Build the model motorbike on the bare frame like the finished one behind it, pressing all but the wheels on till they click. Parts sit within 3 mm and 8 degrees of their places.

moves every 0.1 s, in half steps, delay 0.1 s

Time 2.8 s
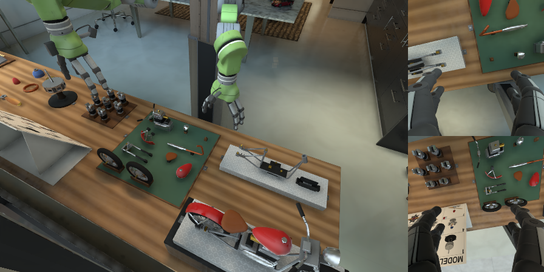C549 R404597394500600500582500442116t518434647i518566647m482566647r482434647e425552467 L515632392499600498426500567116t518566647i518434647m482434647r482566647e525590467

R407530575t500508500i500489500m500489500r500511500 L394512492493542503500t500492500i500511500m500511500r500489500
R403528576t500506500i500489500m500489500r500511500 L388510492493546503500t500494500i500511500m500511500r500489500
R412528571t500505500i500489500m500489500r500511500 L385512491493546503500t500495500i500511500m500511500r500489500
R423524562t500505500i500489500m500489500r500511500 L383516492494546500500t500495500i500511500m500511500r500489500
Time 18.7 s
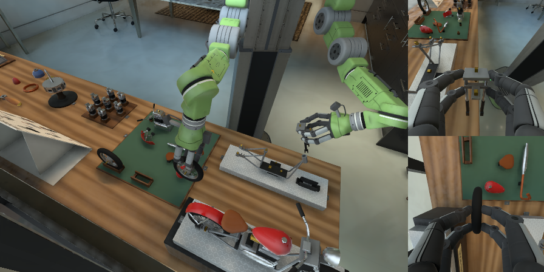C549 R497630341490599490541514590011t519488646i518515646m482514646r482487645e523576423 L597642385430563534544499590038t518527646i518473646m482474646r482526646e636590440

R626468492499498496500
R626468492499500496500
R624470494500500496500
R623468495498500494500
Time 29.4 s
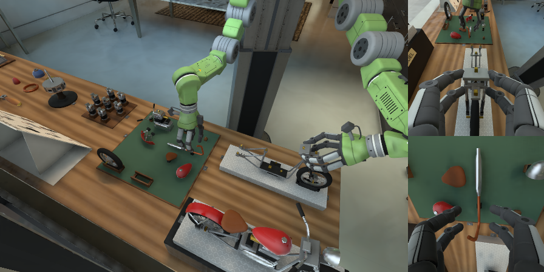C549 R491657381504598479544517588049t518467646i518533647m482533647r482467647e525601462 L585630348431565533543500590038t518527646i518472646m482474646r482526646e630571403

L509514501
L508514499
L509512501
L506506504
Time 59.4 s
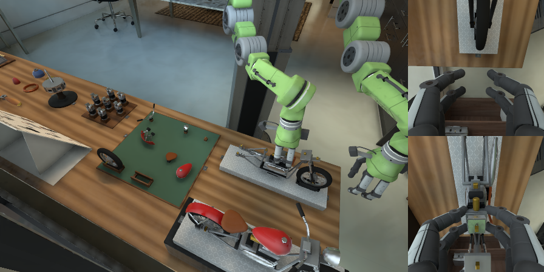C549 R571643354517598492543500590028t518479645i518523645m482523646r482478645e544589435 L621642329500600500543500590039t519527647i518472646m482473647r482527646e627579406

R501508502
R501508502
R499510503
R499512503
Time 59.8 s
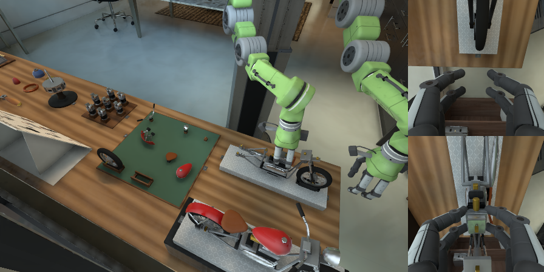C549 R571645354517598492543500590028t518479645i518523645m482523646r482478645e544590435 L621641329500600500543500590039t519527647i518472646m482473647r482527646e627579406

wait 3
R501504502t500522490i500465483m500465483r500533484
Rt500501500i500499500m500499500r500501500
Rt500499500i500501500m500501500r500499500
R501504502t500499500i500501500m500501500
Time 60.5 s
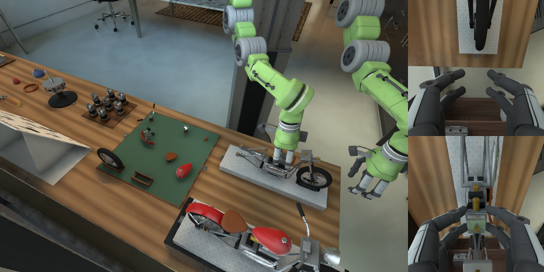C549 R571645354517598492543500590031t518477645i518524646m482524646r482477646e544590435 L621642329500600500543500590039t519527647i518472646m482473647r482527646e627579406

Rt500499500i500501500m500502500r500499500
R501504504498500501500t500498500i500501500m500502501r500499500
Rt500497500i500502500m500504501r500498500
Ri500502500r500498500
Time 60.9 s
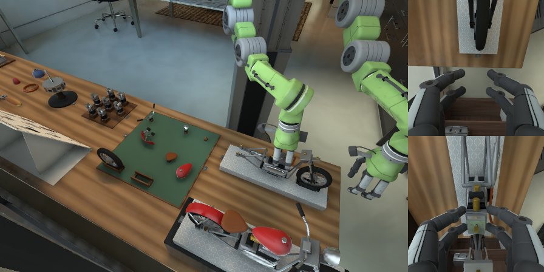C549 R571645354517598491543501590035t518475645i518527646m482525645r482475646e544590435 L621642329500600500543500590039t519527647i518472646m482473647r482527646e627579406

Rt500500499i500501500m500505501
Rt500501500m500506501
Rt500501500
Rm500506502
Rm500507502
Rr500501500
Rm500508502
Rt500494501i500505500m500514502r500494500
Rt500492501i500506501m500517502r500492501
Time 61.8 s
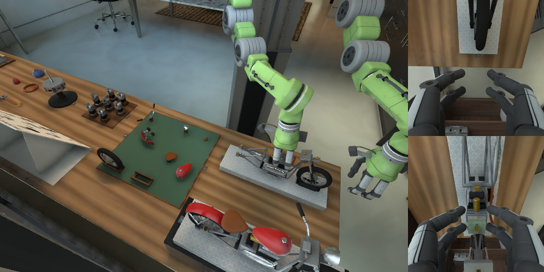C549 R571645354517598491543501590037t518474645i518528646m482526645r482474646e544590435 L621642329500600500543500590039t519527647i518472646m482473647r482527646e627579406

Ri500506501m500519502
Rt500496501m500520502
Ri500502500m500520502r500498500
Rm500521502
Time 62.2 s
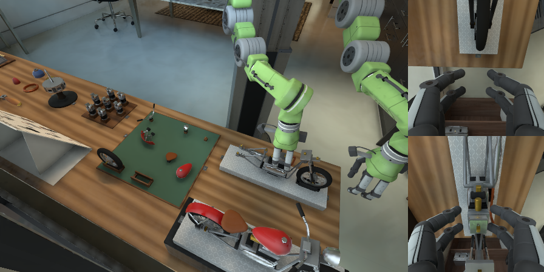C549 R570645353517598491543501590052t518466647i518534647m482529646r482466647e544590435 L621642329500600500543500590039t519527647i518472646m482473647r482527646e627579406

Rt500499500m500521502
Rm500522501
Rm500523501
Rm500524501
Rm500524501
Rt500495500i500505500m500530499r500495500
Rm500531499
Rm500533498r500495500
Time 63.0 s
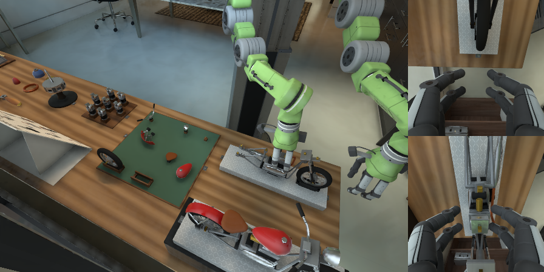C549 R570645353517598490543501590058t518463647i518537647m482533646r482464647e544590435 L621642329500600500543500590039t519527647i518472646m482473647r482527646e627579406

Rm500533498
Rm500533498
Rm500492500
Rm500479502
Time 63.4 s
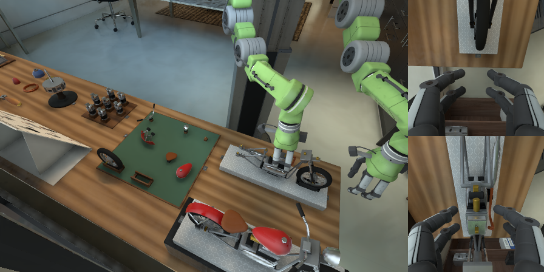C549 R571646354517598491543501590063t518460647i518539647m482565645r482460646e544591435 L621642329500600500543500590039t519527647i518472646m482473647r482527646e627579406

Rm500478502
Rm500487501
Rm500494500
hold
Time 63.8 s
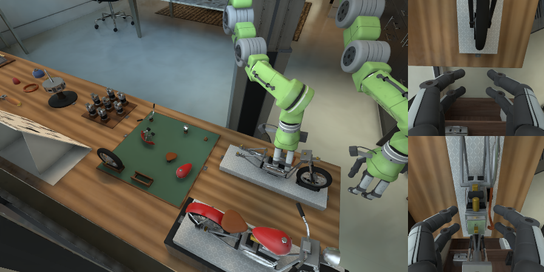C549 R571646354517598491543501590063t518460647i518539647m482542647r482460646e544591435 L621642329500600500543500590039t519527647i518472646m482473647r482527646e627579406

hold
R499482503
R499466503
R497464503501500502500
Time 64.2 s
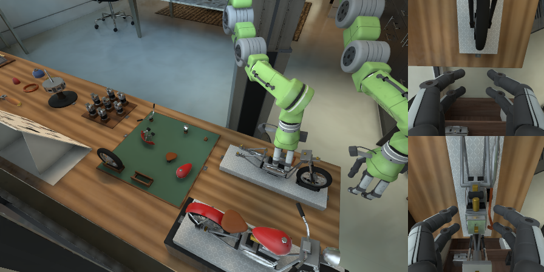C549 R571644354517598491543501590063t518460647i518539647m482540647r482460646e544589435 L621642329500600500543500590039t519527647i518472646m482473647r482527646e627579406

R492470507503500503500
R485478510505500509500
R477486513508500514500
R475488514508500516500
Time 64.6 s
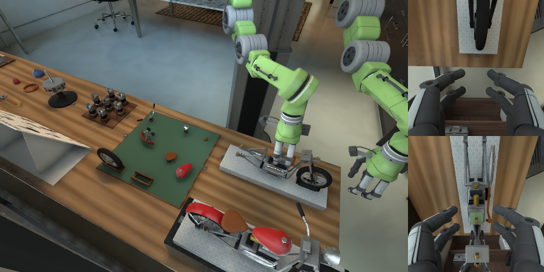C549 R568638355512599494543501590063t518460647i518539647m482540647r482460646e544586434 L621642329500600500543500590039t519527647i518472646m482473647r482527646e627579406

R478492515508500516500
R485494510504500511500
hold
hold
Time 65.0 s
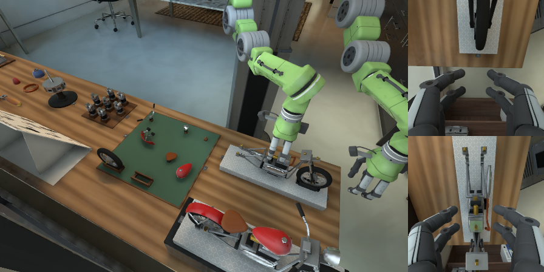C549 R564637357503600498543501590063t518460647i518539647m482540647r482460646e545584434 L621642329500600500543500590039t519527647i518472646m482473647r482527646e627579406

hold
Rt500505500i500495500m500495500r500505500
hold
Rt500505500i500495500m500495500r500505500
Rt500505500i500495500m500495500r500505500
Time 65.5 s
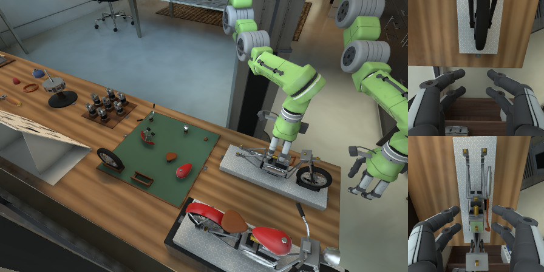C549 R564637358503600498543500590054t518465647i518535647m482536647r482464647e545584434 L621642329500600500543500590039t519527647i518472646m482473647r482527646e627579406

Rt500505500i500495500m500495500r500505500
Rt500505500i500495500m500495500r500505500
Rt500505500i500495500m500495500r500505500
Rt500505500i500495500m500495500r500505500
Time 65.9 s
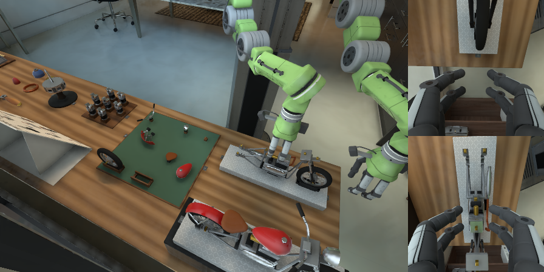C549 R564637358503600498543500590043t518471647i518530647m482531647r482470647e545584434 L621642329500600500543500590039t519527647i518472646m482473647r482527646e627579406

Rt500505500i500495500m500495500r500505500
Rt500505500i500495500m500495500r500505500
Rt500505500i500495500m500495500r500505500
Rt500505500i500495500m500495500r500505500
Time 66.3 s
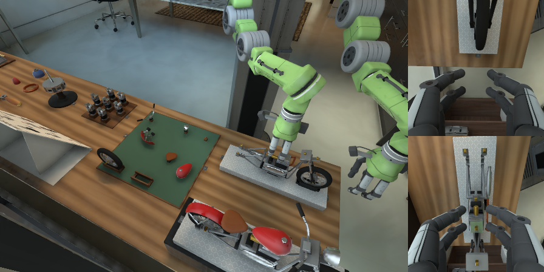C549 R564637358503600498543500590031t518477647i518524647m482525647r482475647e545584434 L621642329500600500543500590039t519527647i518472646m482473647r482527646e627579406

Rt500505500i500495500m500495500r500505500
Rt500505500i500495500m500495500r500505500
Rt500505500i500495500m500495500r500505500
Rt500505500i500495500m500495500r500505500
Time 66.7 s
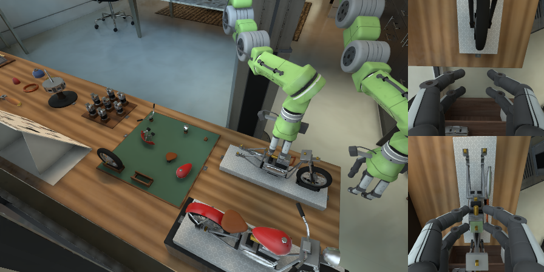C549 R564637358503600498543500590019t518483647i518518647m482519647r482481647e545584434 L621642329500600500543500590039t519527647i518472646m482473647r482527646e627579406

Rt500505500i500495500m500495500r500505500
Rt500505500i500495500m500495500r500505500
Rt500505500i500495500m500495500r500505500
Rt500505500i500495500m500495500r500505500
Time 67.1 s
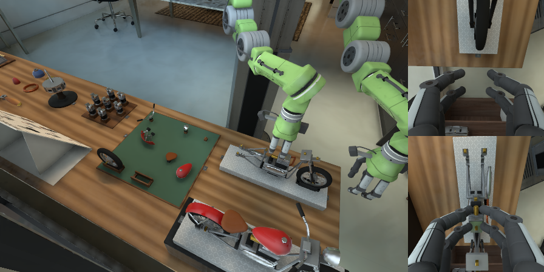C549 R564637358503600498543500590007t518489647i518513647m482514647r482487647e545584434 L621642329500600500543500590039t519527647i518472646m482473647r482527646e627579406

Rt500505500i500494500m500494500r500505500
Rt500505500i500494500m500494500r500505500
Ri500494500m500494500r500505500
Rm500495500r500505500
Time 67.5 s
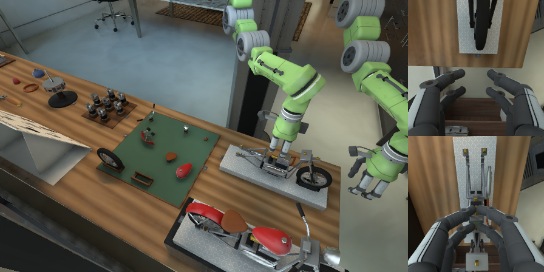C549 R564637358503600498543500590000t518494647i518508647m482507647r482492647e545584434 L621642329500600500543500590039t519527647i518472646m482473647r482527646e627579406

R501502502t500513494i500482491m500483492r500517492
R501508502t500508497i500489495m500491496r500509496
R500512504t500504498i500494497m500496498r500504498
R498514505500500500500m500496498
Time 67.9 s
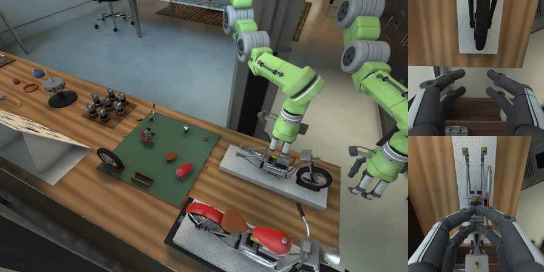C549 R564638358503600498543500590000t518495647i518507647m482505647r482494647e545585434 L621642329500600500543500590039t519527647i518472646m482473647r482527646e627579406

R498518505
R498522505
R497528508m500496498r500504498
R497534508
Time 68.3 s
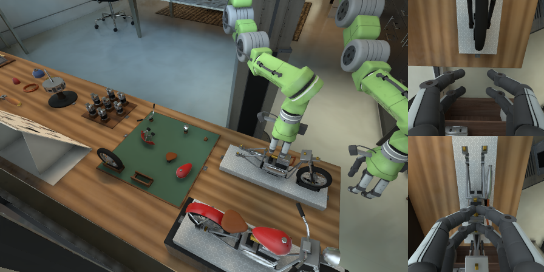C549 R564639358504600497543501590000t518495647i518507647m482506646r482493646e545586434 L621641329500600500543500590039t519527647i518472646m482473647r482527646e627579406

R497540508i500494497
R497544510
R497544510t500503498
hold
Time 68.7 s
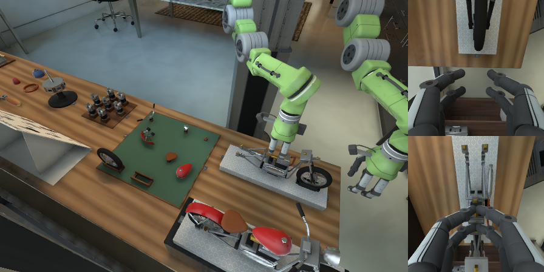C549 R564639358505600495543502590000t518495647i518507647m482506644r482493644e544586434 L621641330500600500543500590039t519527647i518472646m482473647r482527646e627578406

Ri500495497
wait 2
R498520505t500500499i500498499m500499501r500501501
R497498503t500487501i500511501m500511503r500489503
R483482500505502507500t500473501i500526501m500526503r500475503
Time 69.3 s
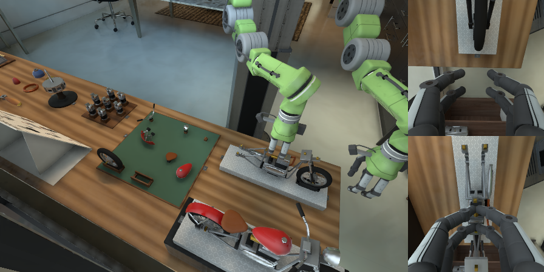C549 R564639358504600497543501590000t518493646i518507646m482506644r482493644e545586434 L621642329500600500543500590039t519527647i518472646m482473647r482527646e627578406

R464468501504500509500t500471500i500529500m500530502r500471502
R432472503502500510500
R404484501500500511500t500492499e473482496 Le499496498
R385494498501500513500e466486496
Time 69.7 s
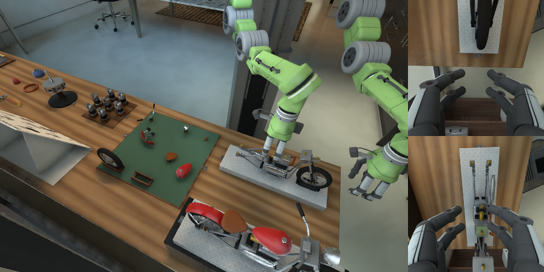C549 R553635357498600499543502590054t518464647i518535647m482534647r482466647e541582434 L621642328500600500543500590039t519527647i518472646m482473647r482527646e627579406

R379498493501500513500i500501500m500501500r500499500e465490492 Le500492496
R381500493500500511500e463494493
R380500495500498511500t500501500e463496493
R382498499500498511500i500499500m500499500e462494491
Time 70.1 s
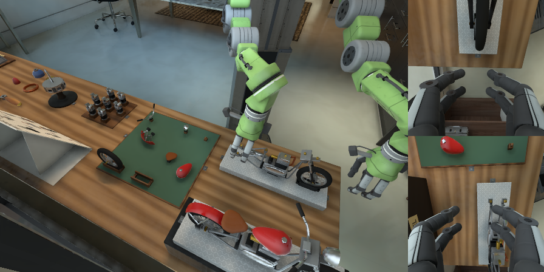C549 R527634355491600499542505590057t518463646i518537647m482536647r482464647e533581433 L621642329500600500543500590039t519527647i518472646m482473647r482527646e627579406

R382498501500500511500e461494489
R381498503499500509500e461494487
R381498503499500509500e458494486
R381500503500500511500e457494484
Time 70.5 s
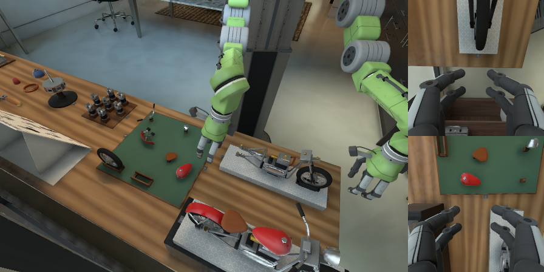C549 R501634355484599499541508591056t518464647i518536647m482536647r482464647e524579431 L621642329500600500543500590039t519527647i518472646m482473647r482527646e627579406

R384502505500500511500e457492483
R382500505499500509500
R383500507499500509500
R384502511501500508500
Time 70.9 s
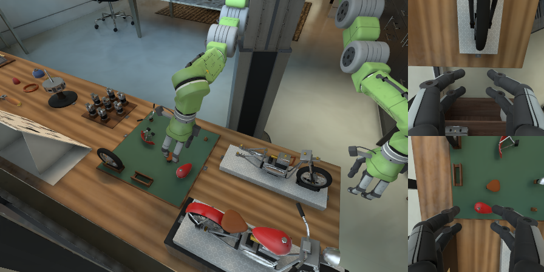C549 R474635355478598499541510591056t518464647i518536647m482536647r482464647e514577428 L621642329500600500543500590039t519527647i518472646m482473647r482527646e627579406

R385502513501500508500
R383502513499500509500
R384504515499500509500
R384504517499500509500
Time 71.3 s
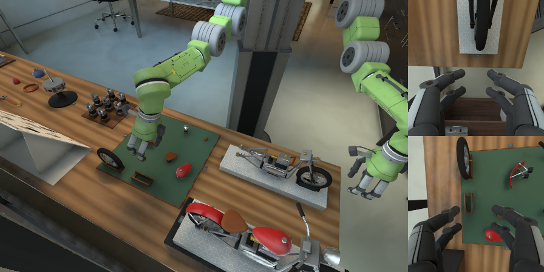C549 R448636358473596501541511591056t518464647i518536647m482536647r482464647e501574425 L621642329500600500543500590039t519527647i518472646m482473647r482527646e627579406

R387504518499498509500
R398504518499498509500
R414506516e449480485 Le500496496
R446514510500500504500e468490489
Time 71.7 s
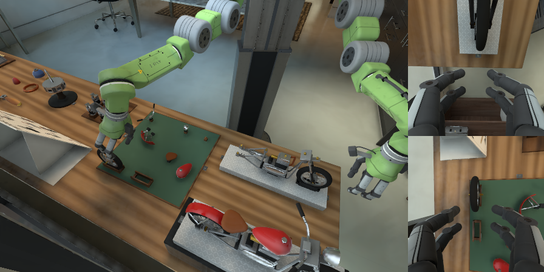C549 R423638361468595501539512591056t518464647i518536647m482536647r482464647e489569422 L621642329500600500543500590039t519527647i518472646m482473647r482527646e627579406

R477520507500500504500 Le500488494
R497512503e496502495
R503500501
hold
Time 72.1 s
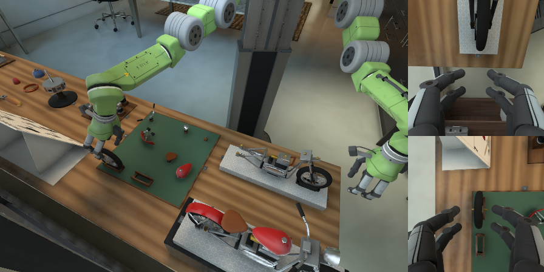C549 R417641362467594501539513591056t518464647i518536647m482536647r482464647e487569421 L621642329500600500543500590039t519527647i518472646m482473647r482527646e627580406

hold
hold
hold
R506496504
hold
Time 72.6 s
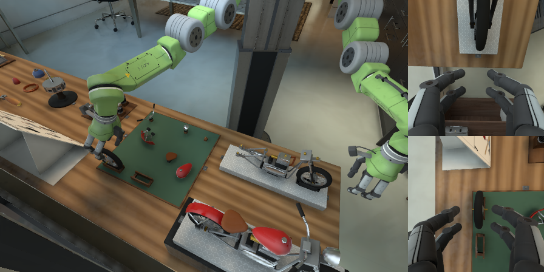C549 R418641362467594501539513591056t518464647i518536647m482536647r482464647e487569421 L621642329500600500543500590039t519527647i518472646m482473647r482527646e627580406

R506496504
hold
hold
hold
R503510503t500505500i500494500m500494500r500506500
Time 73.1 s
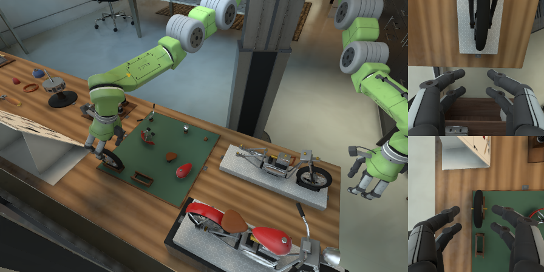C549 R418641362467594501539513591056t518464647i518536647m482536647r482464647e487569421 L621642329500600500543500590039t519527647i518472646m482473647r482527646e627580406

R503522501t500511500i500489500m500489500r500511500
R505530502502500499500t500512500i500488500m500488500r500512500
R505530502t500512500i500488500m500488500r500512500
R503524503t500512500i500488500m500488500r500513500
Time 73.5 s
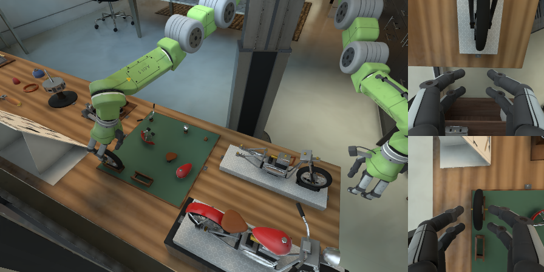C549 R418647362467594502539512591035t518475647i518526647m482525647r482474647e486568419 L621642329500600500543500590039t519527647i518472646m482473647r482527646e627580406

R504512505t500512500i500488500m500487500r500513500
R504504505t500505499i500493498m500492498r500508498
Rt500519491i500473486m500472486r500527486
Rt500532479i500455468m500455467r500545467
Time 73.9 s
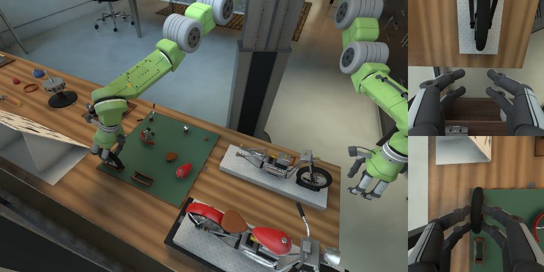C549 R418650362467594502539512591015t518485647i518516646m482515647r482484647e485568419 L621642329500600500543500590039t519527647i518472646m482473647r482527646e627580406

Rt500540470i500448454m500447452r500553452
R504494505t500540469i500448453m500447451r500553452
Ri500447453m500447451
Ri500447452
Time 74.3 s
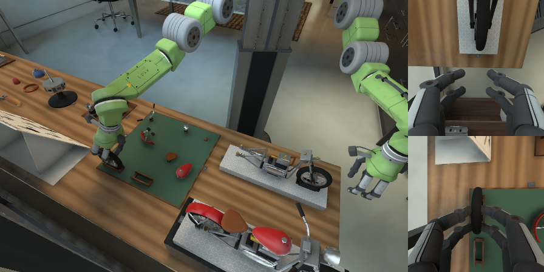C549 R418650362467594502539511591011t518488645i518515645m482514645r482487645e485568419 L621642329500600500543500590039t519527647i518472646m482473647r482527646e627580406

hold
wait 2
R503472503
R508450503
R535452501498500501500
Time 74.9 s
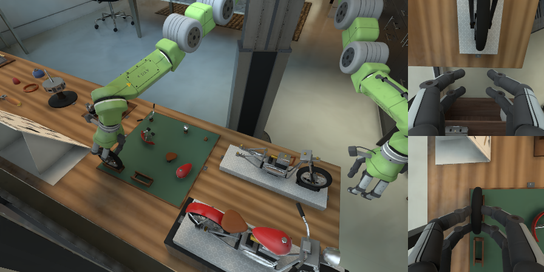C549 R418647362467594502539511591011t519488644i518515645m482514645r482487645e487569420 L621642329500600500543500590039t519527647i518472646m482473647r482527646e627580406

R569464501499500498500
R598470503
R614472501499500498500
R623476501
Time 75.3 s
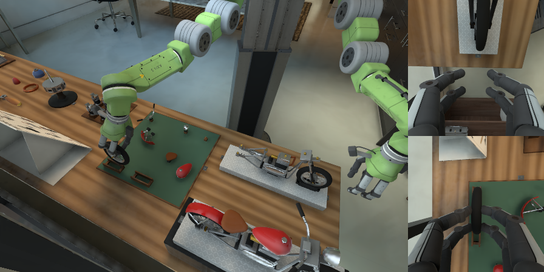C549 R434639361468595501539512591011t519488644i518515645m482514645r482487645e499577426 L621642329500600500543500590039t519527647i518472646m482473647r482527646e627580406

R624476503500500496500
R622476504
R622478504500502496500
R623478506
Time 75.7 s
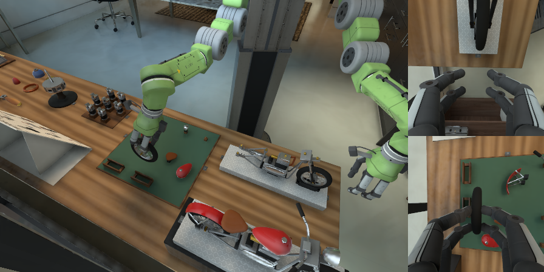C549 R460634361469595500539513591011t519488644i518515645m482514645r482487645e513582432 L621642329500600500543500590039t519527647i518472646m482473647r482527646e627580406

R623478508e552496518 Le501494497
R624480510500500496500t500538472m500446450
R624480510
R623482512500500496500
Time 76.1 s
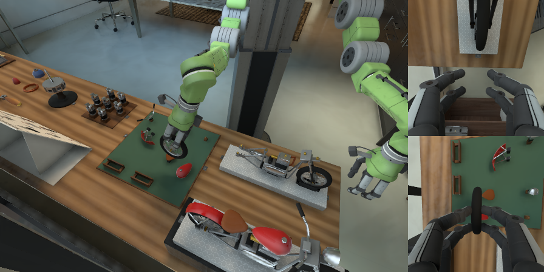C549 R486629363471596499539513591011t519488644i518515645m482514645r482487645e524582438 L621642329500600500543500590039t519527647i518472646m482473647r482527646e627579406

R623482512
R623486512500502496500
R622488515
R615492515
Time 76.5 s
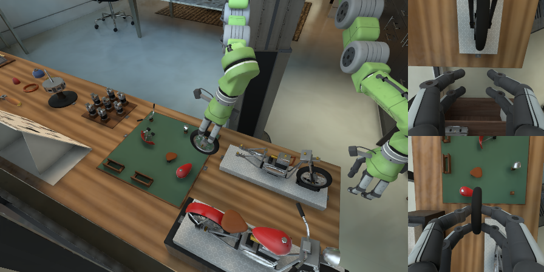C549 R512626365473596499540512591011t519488644i518515645m482514645r482487645e534582442 L621642329500600500543500590039t519527647i518472646m482473647r482527646e627579406

R606494514501500497500
R591500514
R575506511
R562516510499500498500
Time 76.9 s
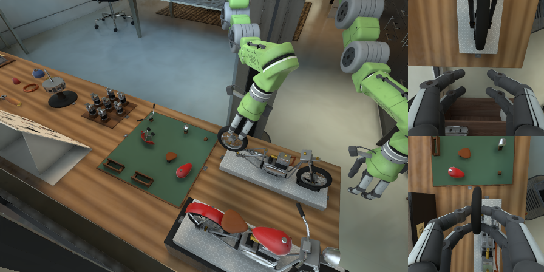C549 R534625367474596499540512591011t519488644i518515645m482514645r482487645e540582443 L621642329500600500543500590039t519527647i518472646m482473647r482527646e627579406

R548524507
R530528505
R511530502
R503530501
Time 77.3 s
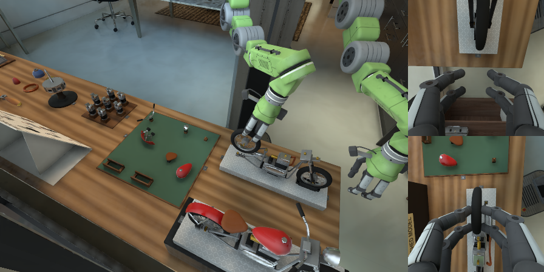C549 R543631368474597499540512591011t519488644i518515645m482514645r482487645e542585443 L621642329500600500543500590039t519527647i518472646m482473647r482527646e627579406

R501530502499500498500
R501528504
R501526502
R501516502
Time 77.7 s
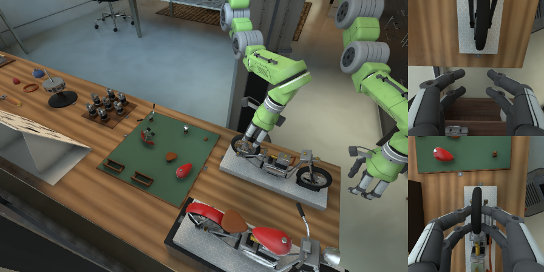C549 R543638368475597499540512591011t519488644i518515645m482514645r482487645e542589444 L621642329500600500543500590039t519527647i518472646m482473647r482527646e627579406

R501504502
hold
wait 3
R499498503
R496498501
